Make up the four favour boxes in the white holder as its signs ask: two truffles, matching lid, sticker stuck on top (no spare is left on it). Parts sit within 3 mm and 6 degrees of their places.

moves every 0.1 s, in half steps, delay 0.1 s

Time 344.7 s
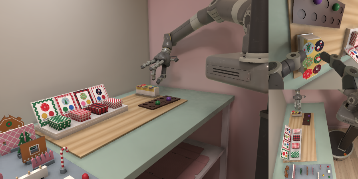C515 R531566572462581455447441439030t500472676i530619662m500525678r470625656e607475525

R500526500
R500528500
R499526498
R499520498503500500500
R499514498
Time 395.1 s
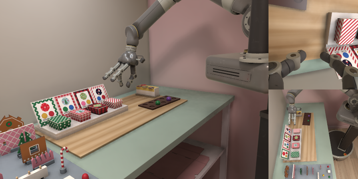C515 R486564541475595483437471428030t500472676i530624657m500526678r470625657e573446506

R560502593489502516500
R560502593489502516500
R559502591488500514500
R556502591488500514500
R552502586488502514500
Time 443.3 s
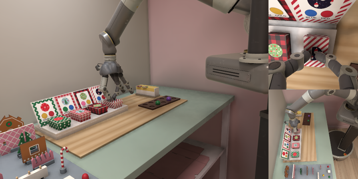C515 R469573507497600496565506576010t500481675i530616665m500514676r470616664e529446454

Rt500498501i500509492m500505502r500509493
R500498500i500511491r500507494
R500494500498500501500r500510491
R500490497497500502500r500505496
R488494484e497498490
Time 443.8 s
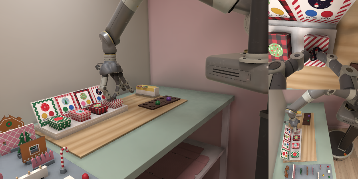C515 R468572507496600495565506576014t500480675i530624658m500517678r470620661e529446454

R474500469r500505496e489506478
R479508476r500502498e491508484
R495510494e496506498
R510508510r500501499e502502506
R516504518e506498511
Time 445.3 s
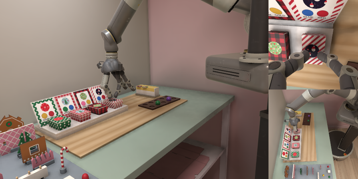C515 R470570508496600494564507576016t500480676i530625657m500519679r470622659e530444455

R494452495500464500500t500476500m500524500
R491464492500436500500t500472500m500527500
R490470490500424500500t500475500m500524500
R489470488500424500500
R487474482502424499500
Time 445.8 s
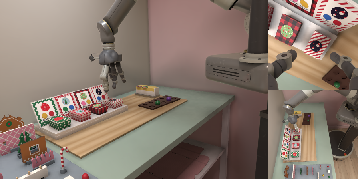C515 R468559506498600493520507598080t500448676i530625657m500551678r470622659e534439456

R483480480502422499500
R479484476500422500500
R478488477501424502500
R479494476501424502500
R478498474500424500500
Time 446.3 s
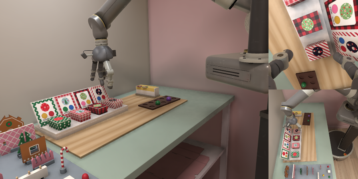C515 R463554500503600495448505585090t500442676i530625657m500556678r470622659e535438458

R478500474500424500500
R478504474501424502500
R478504474501424502500
R480506473500424500500e492508496
R480510473500424500500
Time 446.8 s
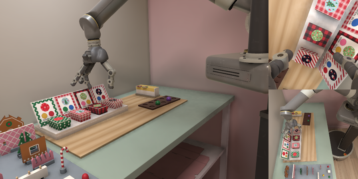C515 R456554493504600499404504528090t500442676i530625657m500556678r470622659e535440459

R478510474501424502500
R479510476500424503500
R479510476498422501500
R479510476498422501500
R481510474498424501500
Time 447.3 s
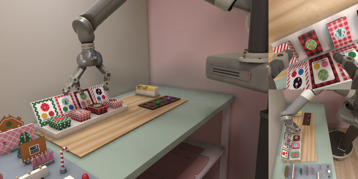C515 R450557486503600501411503455090t500442676i530625657m500556678r470622659e533443460

R479510476501424502500
R479510476501424502500
R481510474498424501500
R479510476498424501500
R480510477498424501500
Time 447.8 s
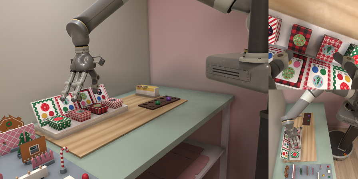C515 R445560479501600502465502406090t500442676i530625657m500556678r470622659e531446462

R479512476498424501500
R479512476500424500500
R480514477500424500500
R483520478497422500500
R485524484497426500500
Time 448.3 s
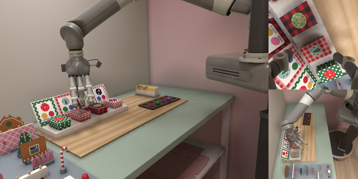C515 R439564472499600501538501408090t500442676i530625657m500556678r470622659e529452464

R490530490500436500500
R495530494500448500500
R498518497500470500500
R500506500
hold
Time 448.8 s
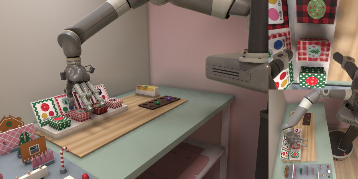C515 R437571470500600500576500435090t500442676i530625657m500556678r470622659e526459467

hold
hold
R502514499498500501500
R500526497
R500528497
R499520498
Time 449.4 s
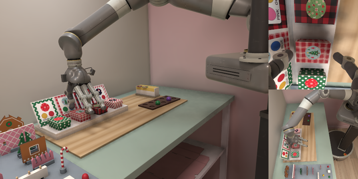C515 R437574470499600500576500435090t500442676i530625657m500556678r470622659e526460467

R502510499
hold
hold
hold
R500500500t500504500m500496500r500502498
Rt500505500m500495500
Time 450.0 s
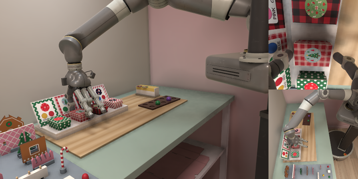C515 R437576470499600500576500435090t500442676i530625657m500556678r470622659e525462467

Rt500503500i500498502m500495500r500501499
Rt500502500i500499500r500503497
Rt500505500m500495500
Ri500501499m500495500
Rm500495500
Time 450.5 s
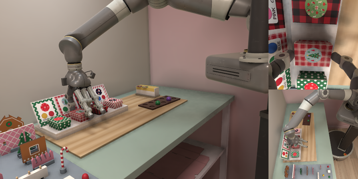C515 R437576470499600500576501435079t500447676i530620661m500550678r470621660e525462467

Rt500501500i500504496m500497500r500503497
Rt500502500i500500499m500495500r500500499
Rt500503500i500498502r500499501
Ri500498502r500499501
Rr500499500
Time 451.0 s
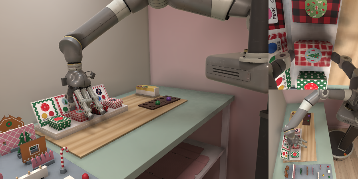C515 R437576470499600500576500435078t500448676i530618663m500549678r470618663e525462467

hold
Ri500499501
Rr500495504
R500498497
hold
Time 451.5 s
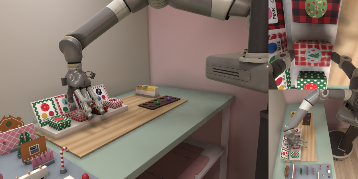C515 R437576470499600500576500435078t500448676i530617664m500549678r470615665e525462467

R502500499
Rr500500499
hold
Rr500500499
Rr500499501
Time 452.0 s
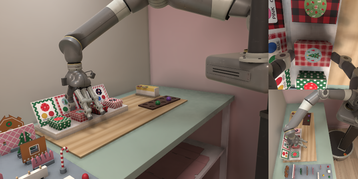C515 R437576469499600500576501435078t500448676i530617664m500549678r470611667e525461467

Rt500502500m500496500r500499501
Rt500501500m500499500
Rt500499500m500501500r500500499
Rt500498500m500502500
Rt500496500m500504500r500501499
Rt500495500m500505500
Rt500496500i500504497m500505500r500506496
Rt500498500i500506495r500508495
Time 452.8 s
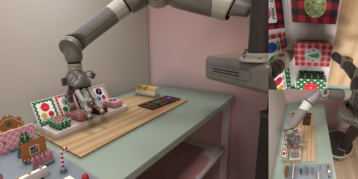C515 R437576469499600500576500435086t500444676i530617664m500553678r470611667e525461467

R500498500r500509494
R500490500i500505495r500508494
R500480500i500503497r500505496
R500470500i500503497r500504497
R500468500i500503497
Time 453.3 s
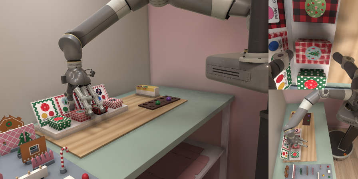C515 R437573469499600500576501435089t500443676i530620661m500555678r470623658e526460467

R502480499
R502494499
Ri500503497
Ri500503497r500502498
R501496502
R501482502i500503497
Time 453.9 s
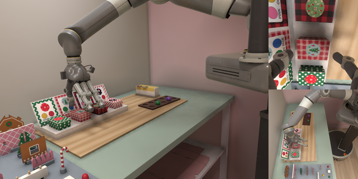C515 R437570469499600500576501435089t500443676i530618662m500555678r470623658e527458467

R500462500i500503497
R503438498i500503497
R510422493i500504496
R528422477
R544430462i500506495
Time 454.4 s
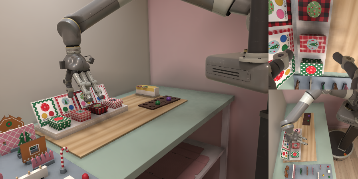C515 R438557469499600500576501435089t500443676i530615665m500555678r470623659e530450466

R555442454
R560454450
R552468456i500505496
R537476470i500505496
R519488486i500505496
